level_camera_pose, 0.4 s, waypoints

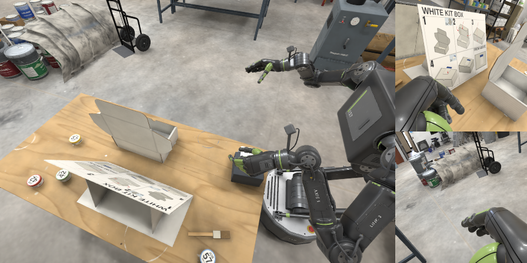R 296 585 847, -76 57 -30, -36 0 93, 96, tips 15 -12 123, 21 106 124, 4 106 125, -13 107 122, -28 104 102. L 146 585 365, -48 57 66, 81 1 58, 22, tips 15 -22 125, 15 -72 126, 6 -44 74, -10 -40 66, -22 -39 60. Base. Camera 767, 1 78 62, 100 -1 0
R574646462424557470464500593096t500500500i500500500m500500500r500500500l500500500 L537646341452557566581501558022t500500500i500500500m500500500r500500500l500500500 B500500500

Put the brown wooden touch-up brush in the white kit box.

L536646341452557566581501558022t500499500 B455621400
